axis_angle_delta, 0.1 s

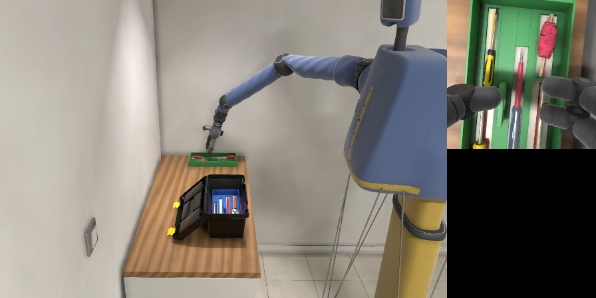R 863 -805 77, 28 4 -96, 17 -99 1, 38, tips 0 -31 160, 15 29 160, -15 29 160. Base. Camera 475 1442 1061, 12 -91 -39, -99 -14 1

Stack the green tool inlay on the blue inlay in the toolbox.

position: 1.5 0.1 0.9; rotation: -0.07 0.98 -0.20 4.8; gripper: 4.0; thumb: 0.0 -0.1 -0.1; index: 0.0 0.1 0.0; middle: 0.0 0.2 0.0
base: 0.0 0.0 -0.1
